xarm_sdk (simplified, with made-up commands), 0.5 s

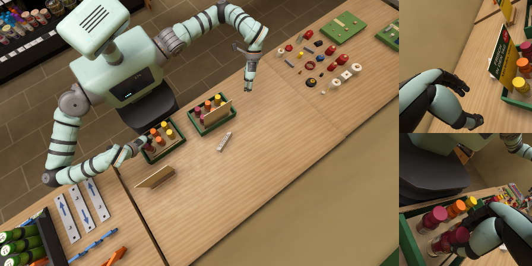R 309 -114 130, 0 1 -100, -35 94 1, 22, tips 13 18 105, 18 53 106, 4 53 106. L 380 421 242, 0 0 -100, -81 58 0, 45, tips 12 -10 104, 17 -68 106, 4 -68 105. Base. Camera 672 10 956, -30 14 -95, 58 82 -6
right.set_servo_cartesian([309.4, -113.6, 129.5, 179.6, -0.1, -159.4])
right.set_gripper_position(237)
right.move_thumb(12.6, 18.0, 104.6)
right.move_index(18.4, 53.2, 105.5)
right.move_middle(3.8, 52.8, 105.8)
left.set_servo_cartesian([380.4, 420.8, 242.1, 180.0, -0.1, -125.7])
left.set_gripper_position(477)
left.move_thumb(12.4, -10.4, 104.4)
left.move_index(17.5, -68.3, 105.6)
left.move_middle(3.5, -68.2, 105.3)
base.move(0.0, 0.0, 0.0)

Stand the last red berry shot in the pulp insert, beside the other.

right.set_servo_cartesian([309.3, -113.6, 105.2, 179.6, 0.0, -159.5])
right.set_gripper_position(85)
right.move_thumb(13.7, 36.8, 99.7)
right.move_index(17.1, 42.0, 101.9)
right.move_middle(3.8, 45.7, 103.1)
left.set_servo_cartesian([380.3, 420.6, 242.3, 180.0, -0.2, -125.7])
left.set_gripper_position(479)
left.move_thumb(12.2, -10.5, 104.4)
left.move_index(17.5, -68.5, 105.7)
left.move_middle(3.6, -68.6, 105.2)
base.move(-0.1, -0.1, 0.0)
